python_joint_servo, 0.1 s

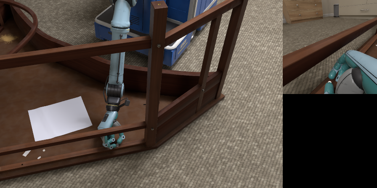R joints -20 100 38 15 -5 -25 54, 975 316 46, 17 58 -80, 96 -27 1, 3, tips 21 41 128, 22 71 130, 7 51 88, -12 48 77, -25 47 71. Camera 1666 823 1287, -60 -34 -72, -51 86 2
arm.servo_j([-0.345, 1.749, 0.666, 0.270, -0.090, -0.429, 0.944])
arm.gripper.move(0.003)
arm.move_thumb(0.021, 0.041, 0.128)
arm.move_index(0.022, 0.071, 0.130)
arm.move_middle(0.007, 0.051, 0.088)
arm.move_ring(-0.012, 0.048, 0.077)
arm.move_little(-0.025, 0.047, 0.071)

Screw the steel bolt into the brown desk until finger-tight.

arm.servo_j([-0.278, 1.807, 0.493, 0.395, -0.597, -0.481, 1.228])
arm.gripper.move(0.002)
arm.move_middle(0.007, 0.052, 0.088)
arm.move_ring(-0.012, 0.048, 0.078)
